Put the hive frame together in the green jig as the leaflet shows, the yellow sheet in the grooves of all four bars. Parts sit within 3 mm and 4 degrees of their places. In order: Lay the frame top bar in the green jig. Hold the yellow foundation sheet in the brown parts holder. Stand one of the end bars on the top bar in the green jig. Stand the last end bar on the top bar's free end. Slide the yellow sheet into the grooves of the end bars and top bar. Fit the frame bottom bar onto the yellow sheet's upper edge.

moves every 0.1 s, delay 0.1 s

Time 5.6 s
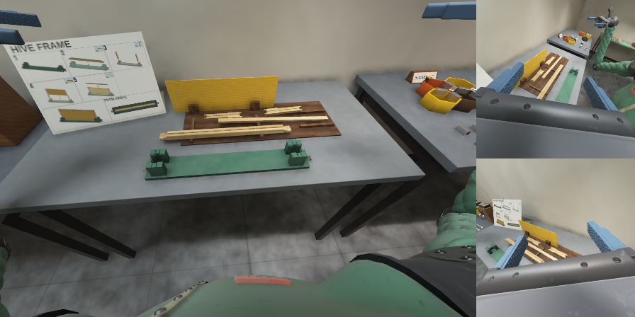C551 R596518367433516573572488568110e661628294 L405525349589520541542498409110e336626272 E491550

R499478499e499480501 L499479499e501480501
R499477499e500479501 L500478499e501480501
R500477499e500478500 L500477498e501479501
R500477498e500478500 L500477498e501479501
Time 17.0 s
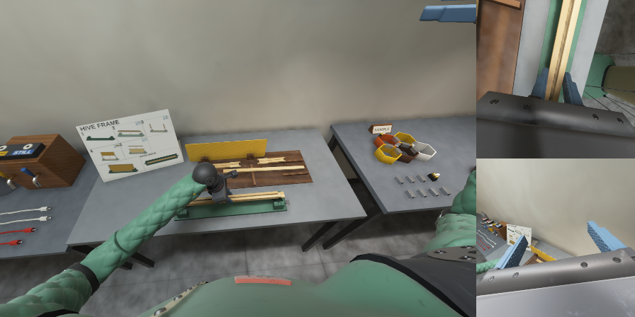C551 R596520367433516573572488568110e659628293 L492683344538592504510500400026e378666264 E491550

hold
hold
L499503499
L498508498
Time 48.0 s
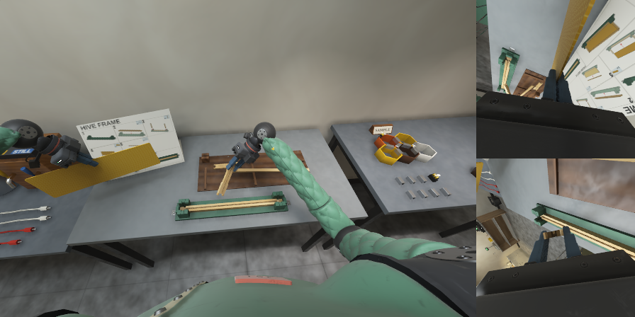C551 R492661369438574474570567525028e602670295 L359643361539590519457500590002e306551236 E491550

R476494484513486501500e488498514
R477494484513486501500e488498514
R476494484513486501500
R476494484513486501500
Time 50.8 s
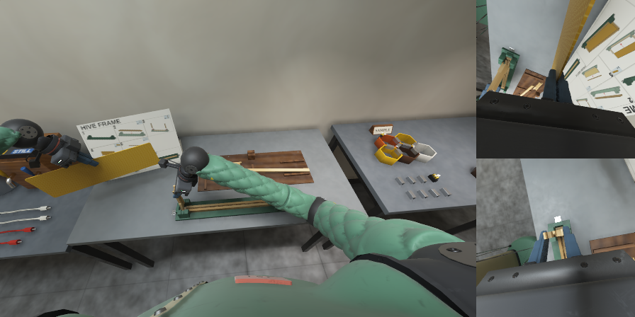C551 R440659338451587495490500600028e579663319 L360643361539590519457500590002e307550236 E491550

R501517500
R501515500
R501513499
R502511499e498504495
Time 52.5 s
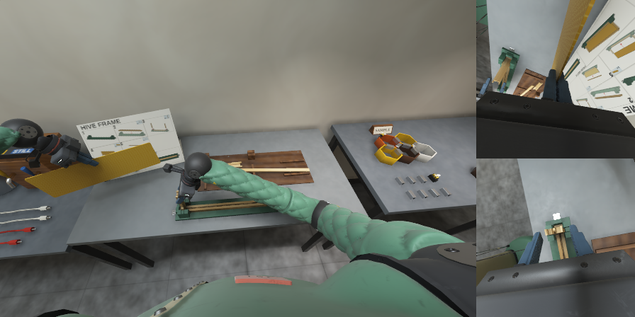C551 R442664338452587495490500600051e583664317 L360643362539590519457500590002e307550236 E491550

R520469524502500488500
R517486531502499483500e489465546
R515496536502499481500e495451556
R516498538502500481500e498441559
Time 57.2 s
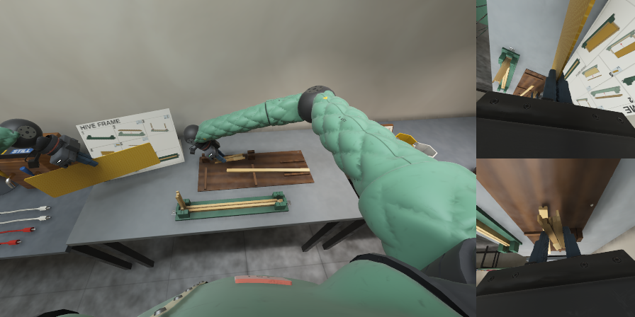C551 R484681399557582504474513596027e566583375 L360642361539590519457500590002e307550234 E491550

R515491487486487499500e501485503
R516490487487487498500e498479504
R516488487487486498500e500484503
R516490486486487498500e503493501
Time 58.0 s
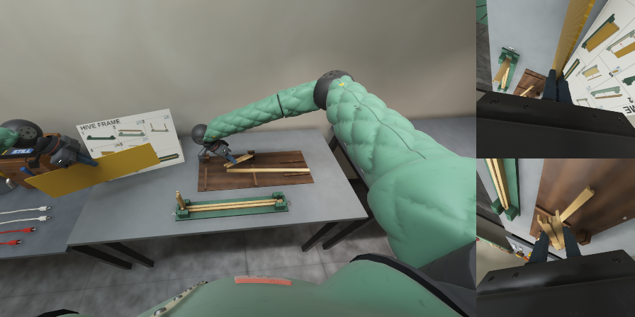C551 R495674389561579496444547568027e576572377 L360643361539590519457500590002e307550234 E491550

R515489487486487499500e496482503 L501498499
R516490487486486499500e495479503
R515489488487487498500e497485502
R516490487487487498500e503495500
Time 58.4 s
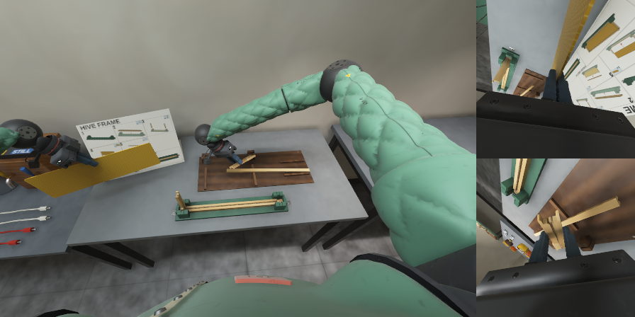C551 R502670383564577492432561541027e578565377 L359643361539590519457500590002e307550234 E491550

R516490487487487499500e504496500
R516489487487487499500e503495500
R517490487487487498500e502497500
R516489488487487498500e502497500
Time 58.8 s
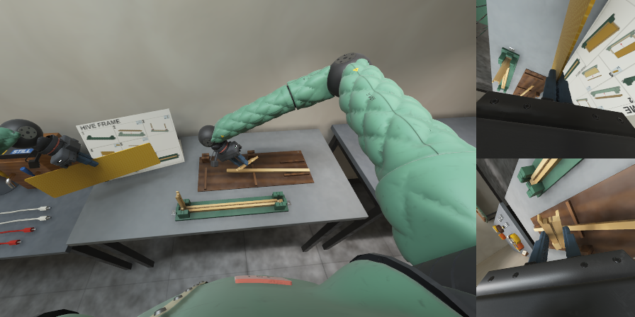C551 R509665377567574491428568514027e582561377 L360643361539590519457500590002e307550234 E491550

R515490487486486498500
R515490488486487498500
R516490488487487499500
R516491488487487499500
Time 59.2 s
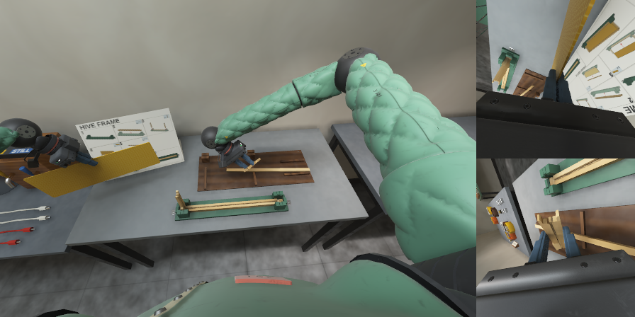C551 R515661373571570490430570486027e585557377 L359642361539590519457500590002e307550234 E491550

R516492487487487498500e492482502
R516492488487487498500e488478503
R514492488487487499500e496488501
R515494487487487499500e502497500 Le502499510
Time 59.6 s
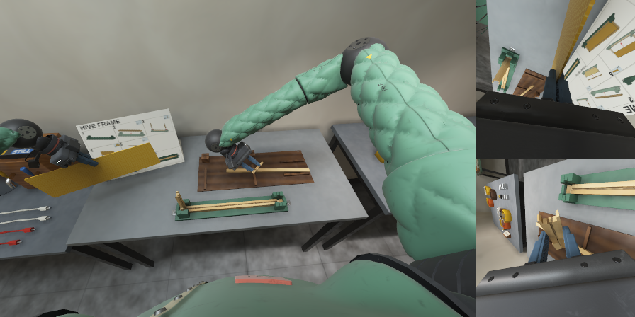C551 R521658368574566492437566459027e585551377 L359643361539590519457500590002e306550234 E491550

R517494488487487498500
R517496488487487498500
R516497488486486499500
R515497488486486499500
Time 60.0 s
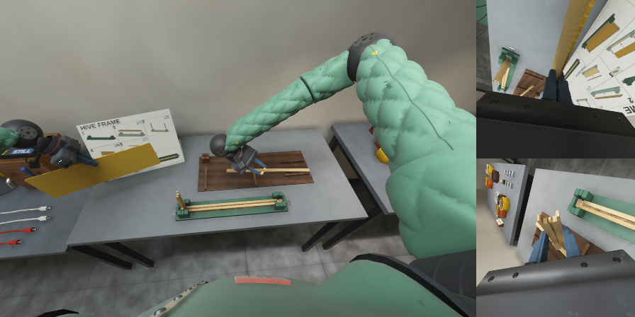C551 R527657364577563494447558438027e589549376 L359643361539590519457500590002e307550235 E491550

R515497488487487498500
R515497488487487498500
R516498488487487498500
R516498488487487499500
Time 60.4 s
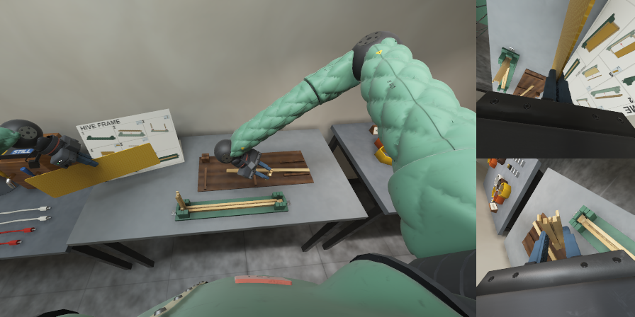C551 R534656358580560497465542416027e591548376 L359643361539590519457500590002e306550235 E491550

R516499488487487499500
R515499488486486499500
R515499489487487498500
R515499489487487498500
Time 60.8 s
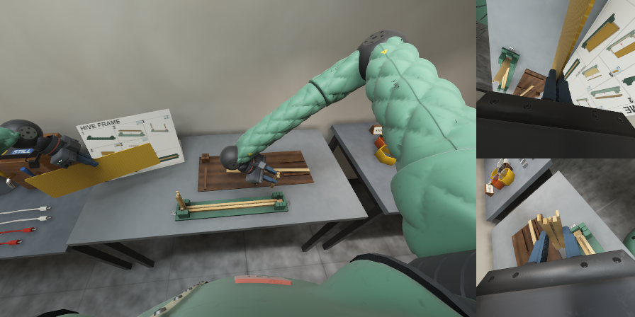C551 R539656354581559501481527406027e594547375 L359643361539590519457500590002e306550235 E491550

R515500488487487499500
R514501489488488499500
R511506491491491499500
R508510494494494499500
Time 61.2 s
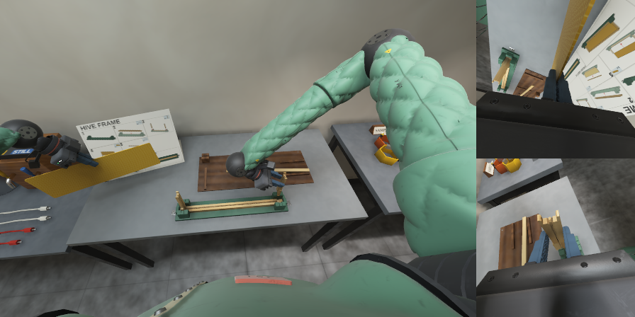C551 R546656349581558506503506400027e597546374 L359643361539590519457500590002e306550235 E491550

R504507497497497500500
hold
R501499499
R501499499500500500500
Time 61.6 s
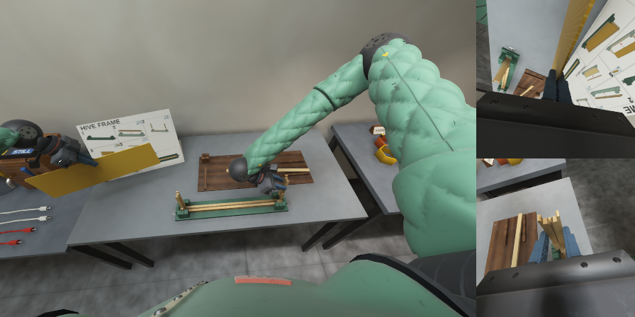C551 R548659348581558507509500400027e596548374 L359643361539590519457500590002e306550235 E491550

hold
R502503499
R502508499
R502511499
R501512499
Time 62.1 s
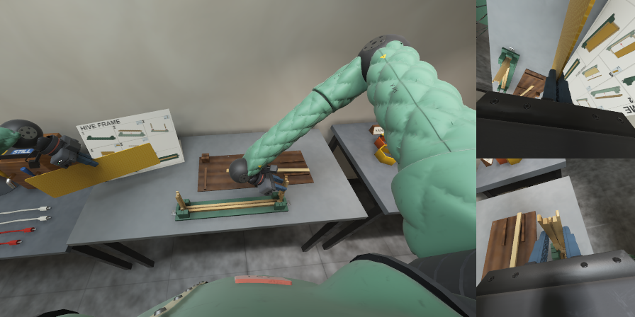C551 R548662348581558507509500400027e596549375 L359643361539590519457500590002e306550235 E491550

R501515499
R501517499
R501517499
R501515499500499501500
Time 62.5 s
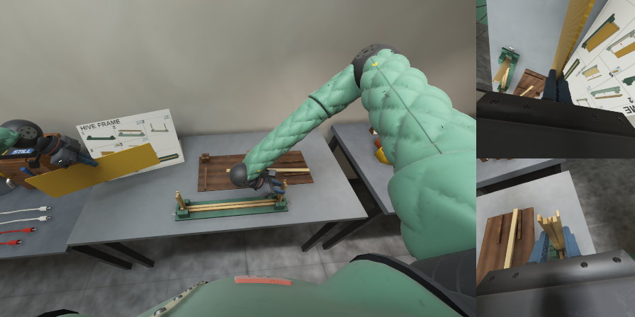C551 R548669348581558507509500400027e594554375 L359643361539590519457500590002e306550235 E491550

R501514499
R501512499
R501507499
hold
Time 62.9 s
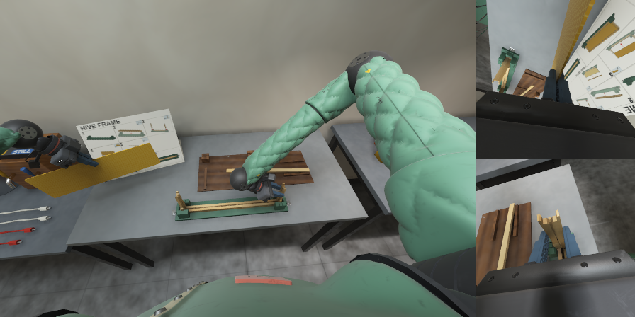C551 R548674348581558508510500400027e593559375 L359643361539590519457500590002e306550235 E491550

hold
hold
hold
hold
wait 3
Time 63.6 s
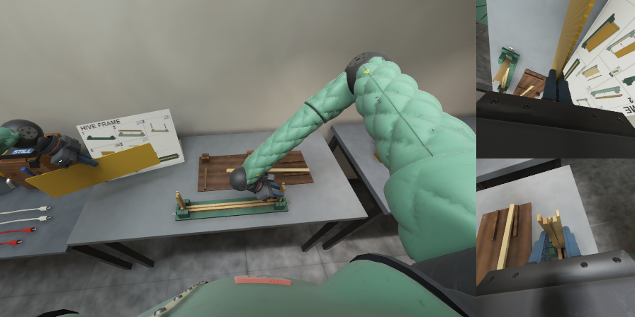C551 R548674348582557508510500400027e592559376 L359643361539590519457500590002e307550235 E491550

hold
R502501499500500501523
hold
hold
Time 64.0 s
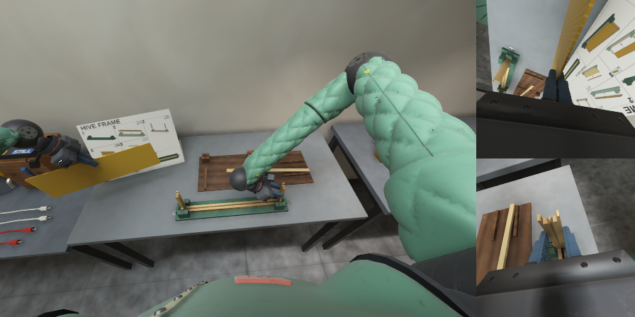C551 R548674348582557508510500400027e592559376 L359643361539590519457500590002e307550235 E491550

hold
hold
R495491498
R487480497
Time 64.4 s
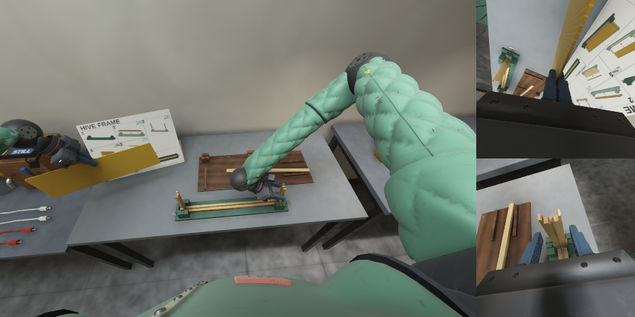C551 R548675348581558508510500400050e593559375 L359643361539590519457500590002e306550235 E491550

R483467497501502502500 L509495497
R484458497502504504500 L523492496500501500500
R494457498504506507500 L537487494500503500500
R508464499505509511500 L547484493500504500500
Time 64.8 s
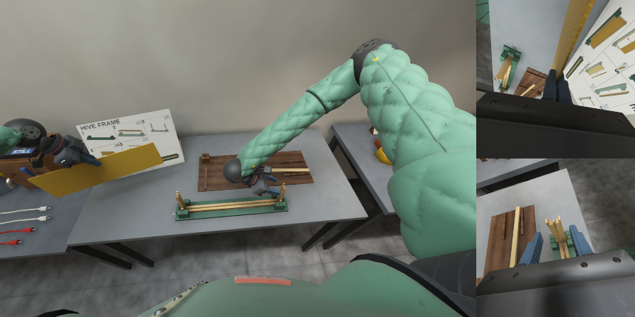C551 R541660347579561506506502400050e593551375 L366641360539590518458500591002e307550235 E491550

R518470500506511513500e549475483 L553483492500504500500
R521474500506512513500e553478479 L555483492500504500500e502492526
R520477500506511513500e552481477 L553484492500504500500
R518479500506511513500 L552486492500504500500
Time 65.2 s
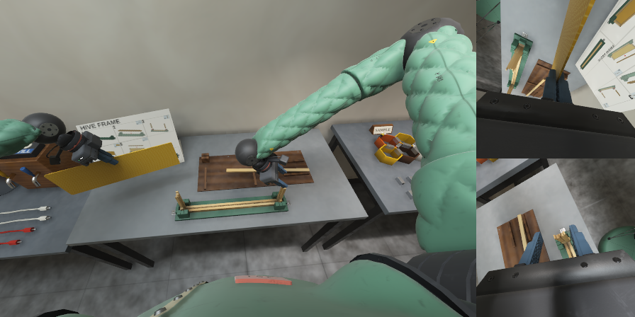C551 R547647347566575500489510401050e613540368 L387635357540590516463499593002e307548241 E491550

R517483500506511513500 L551489492500504500500
R518487501506512513500 L551491492500504499500
R519489501506512514500 L553491492500504499500
R519492501507511514500 L554492491500504500500e512491543
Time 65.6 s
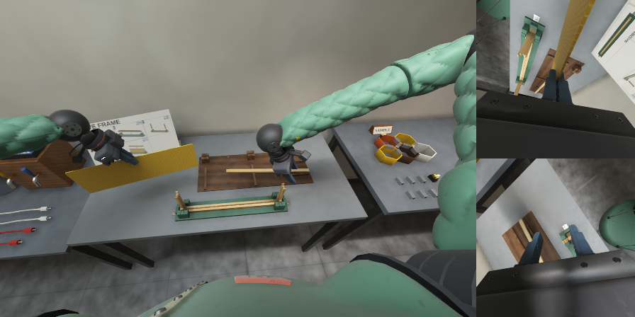C551 R554641348550587498469515406050e636536355 L409631354541590514469500595002e308546252 E491550

R520494501507511514500 L556494491500505500500e514490547
R520495502506511513500 L555494492500504500500e516491548
R519494502506511513500 L555495491500504500500e519493550
R518495502506511513500 L553496491500504500500e521493550
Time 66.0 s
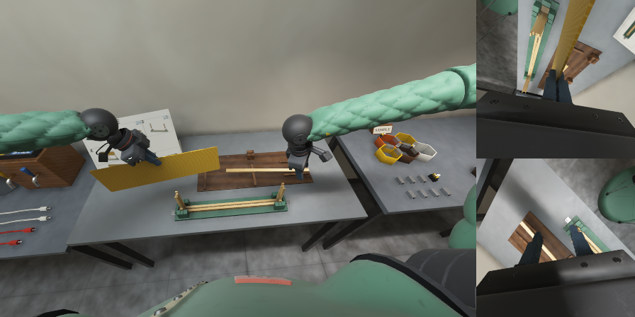C551 R562638349531595500451515414050e658538336 L432629351541590511474500597002e313542269 E491550

R518495501506511513500 L552496492500504499500
R518494502507511514500 L554495491500504499500
R517494502506511514500 L552496491500504500500e529496551
R517495502506511513500 L553497491500504500500e534495553
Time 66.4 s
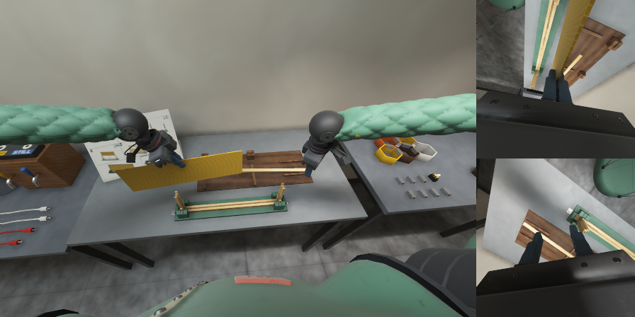C551 R569636350511599505435511425050e676543313 L454628348542590509480500598002e321539289 E491550

R517495502506511513500 L552497492500504500500e536497551
R517495502506511513500 L552498492500504500500e539500550
R514495501506510511500 L551498491500504499500e539501546
R510496501505507508500 L550498491500504499500e541501544
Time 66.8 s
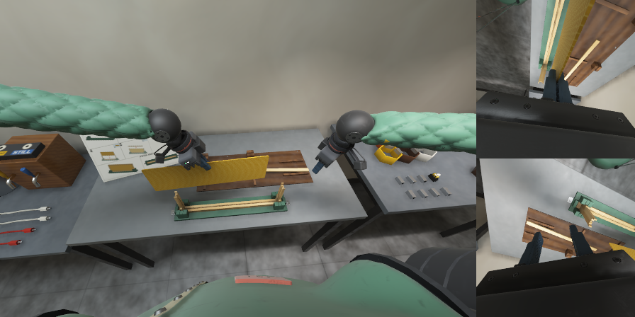C551 R576634352493599513422503437050e687549289 L477627345542591506486500599002e336537311 E491550

R505497500503504505500 L541501493500504500500
L527507495
R498498499 L513508496500501499500
R497498499500500500500 L503503497
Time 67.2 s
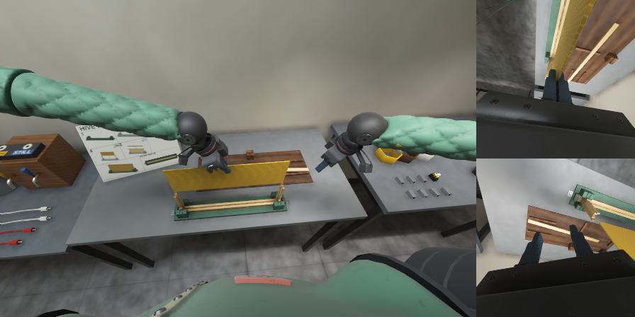C551 R578634353488598517419500442050e689552279 L492629343542591504490500600002e349538326 E491550

L499499498
L499498498
hold
hold
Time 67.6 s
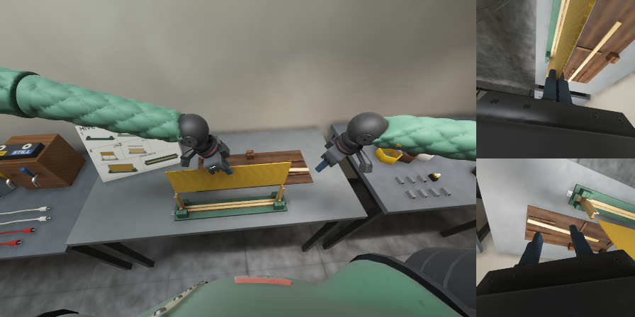C551 R578634352488598517419500442050e690552279 L493629343543590504490500600002e351539327 E491550

hold
R498499499 L498499499
L497499498
R498498498
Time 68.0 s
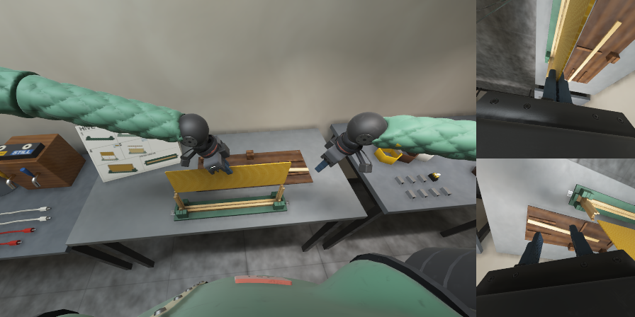C551 R578634353488598517419500442050e690552279 L493630343543590504490500600002e351539327 E491550

hold
hold
L499504498
L498510499500501501500
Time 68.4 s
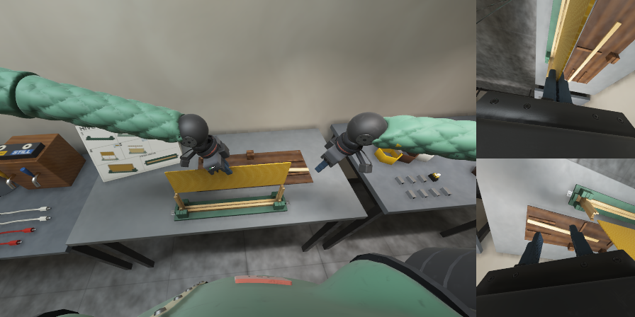C551 R578634352488598517419500442050e690552279 L493630343543590504490500600002e351539326 E491550

L497513499
L498511499
L498509498
L499509498e504505504
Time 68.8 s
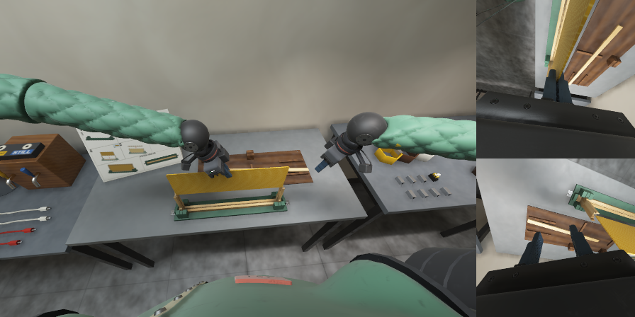C551 R578634352488598517419500442050e690552279 L492635343542591503491500600002e351543327 E491550

L499514498e504510504
L499520497e505513505
L499524497
L499524499
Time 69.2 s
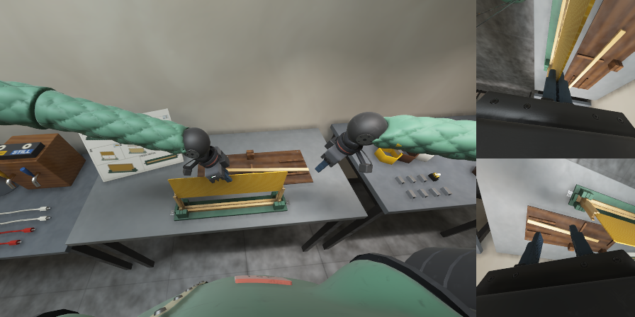C551 R578634352488598517419500442050e690553279 L492643342542591503491500600002e352546328 E491550

L499527500
L499526501
L499526499
L499526499e507519504
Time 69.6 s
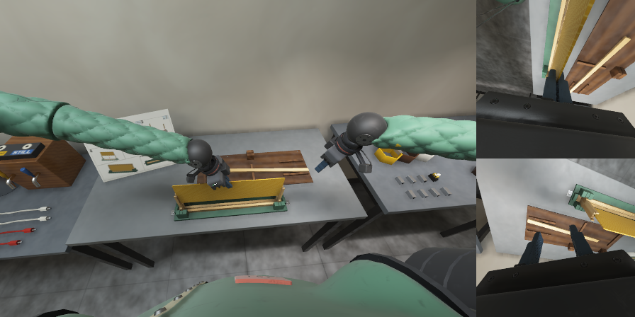C551 R578634352488598517419500442050e690552279 L492655343542591503491501600002e353555329 E491550

L499523498e505516503
L499522498e506516503
L499517498e505511503
L499512498e503509502
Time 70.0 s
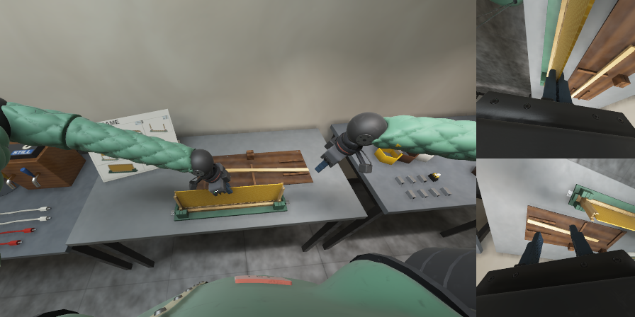C551 R578634352488598517419500442050e690552279 L492665343542591503491501600002e354562330 E491550

L499508499e504507502
L499508499e505505503
L499504498
hold
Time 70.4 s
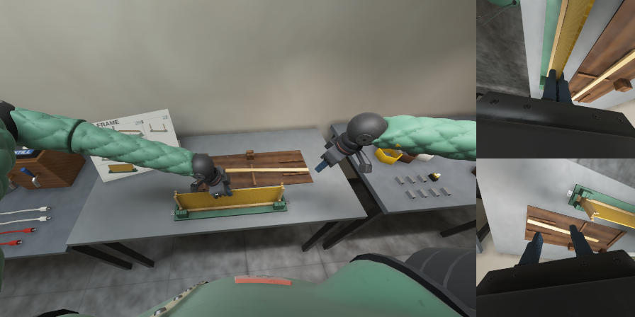C551 R578634352488598517419500442050e690552279 L492670343542591503491500600002e355566330 E491550

hold
hold
L500500499500500500522
hold
hold
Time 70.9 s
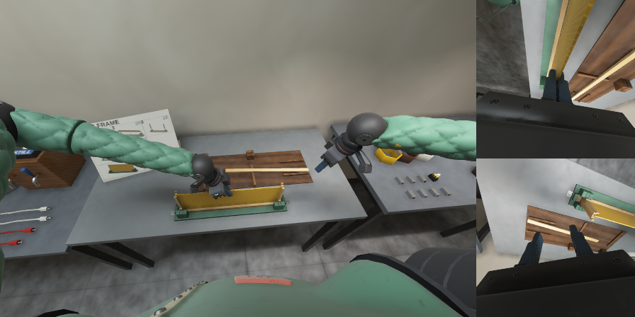C551 R578634352488598517419500442050e690552279 L492670343542591504491500600007e355566330 E491550

hold
L497492498
L492479498
L493469503500500500523
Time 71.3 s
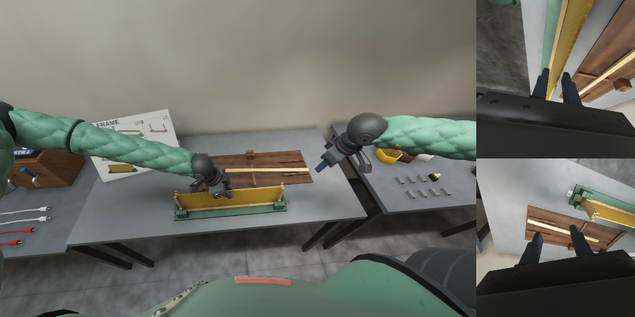C551 R578634352488598517419500442050e690552279 L491668342542591503491500600024e355566330 E491550

L501464512e502470505
L513471522500501500500
L526485531500502500500
L533498535500502499500
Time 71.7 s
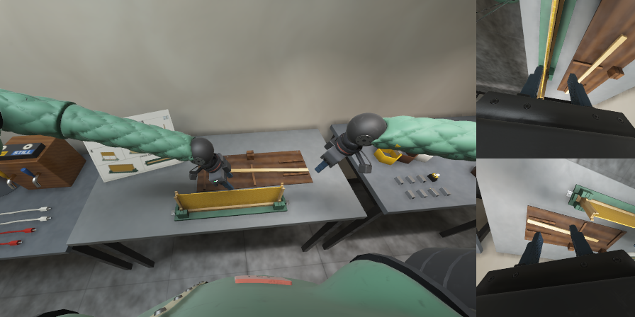C551 R578634353488598517419500442050e690552280 L494656350542591503492500600047e356555331 E491550

L535503536e538506525
L534506535501501499500e539506524
L534506535501502499500
L533509533
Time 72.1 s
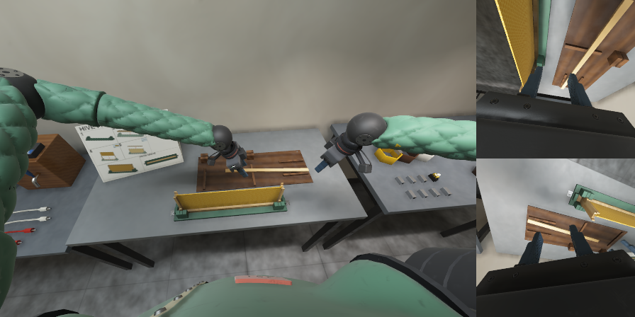C551 R578634352488598517419500442050e689552279 L509658366543590502494500600047e370556341 E491550

L532515533501501499500
L532521532501501499500e542523517
L529524531
L527528528501501500500
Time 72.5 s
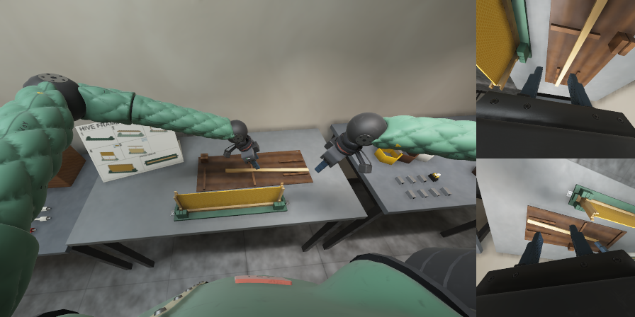C551 R578634352488598517419500442050e689552279 L523665381544590501497500600047e386562349 E491550

L525530526
L521527521500501499500
L516522516e528524504
L508513510e520515503
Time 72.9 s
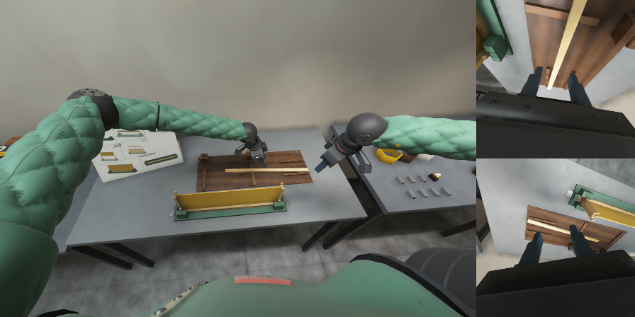C551 R577634352488598517419500442050e689552279 L533678391544590500498501600047e399574352 E491550

L503504503501500500500
hold
hold
hold
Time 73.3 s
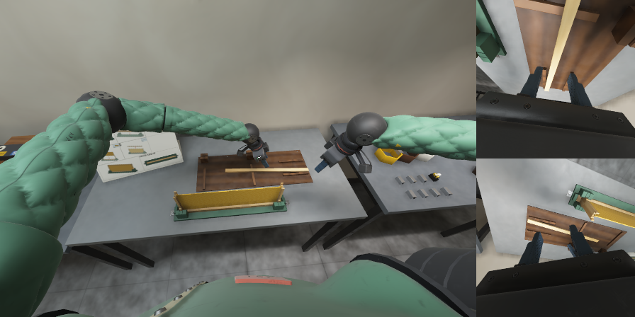C551 R577634352488598517419500442050e689552279 L535680393545590500498500600047e403576353 E491550

hold
L503512499
L506526499
L507533498
L505532498e519526498
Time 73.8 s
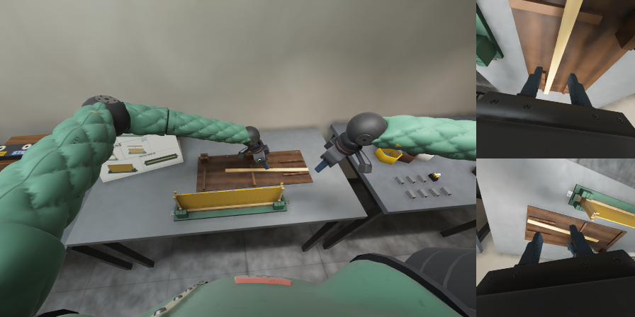C551 R577634352488598517419500442050e689552279 L537686394544590500498500600047e406580352 E491550

L502527498e516521498
L500519499
L500509499
L499502498
